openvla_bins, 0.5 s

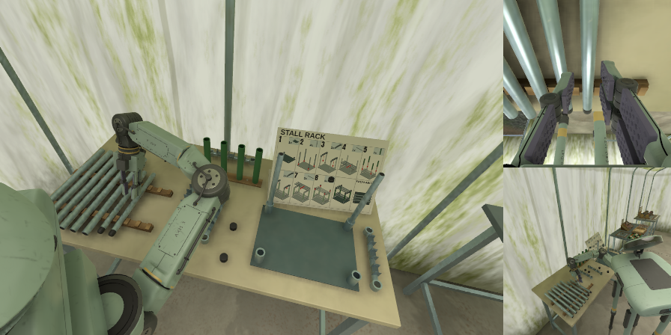R -431 84 870, -15 91 38, 98 20 -9, 29. Base. Camera 781, 9 -71 -70

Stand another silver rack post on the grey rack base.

128 139 138 127 128 128 61 128 128 128
